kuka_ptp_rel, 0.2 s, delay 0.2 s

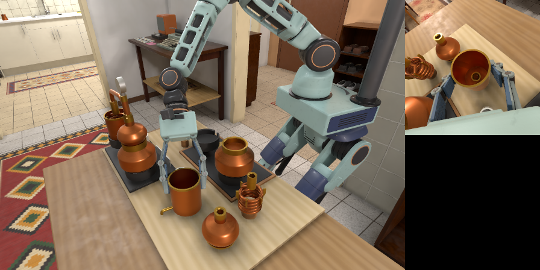R joints 25 49 37 100 33 31 74, 579 214 844, 15 69 -71, 98 -22 -1, 79. Torso joints 284. Camera 666 660 1271, -26 -81 -53, -94 33 -5

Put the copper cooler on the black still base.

PTP_REL {A1 3.06, A2 -4.67, A3 2.83, A4 6.45, A5 5.75, A6 -6.84, A7 1.66}
GRIP(69.3)
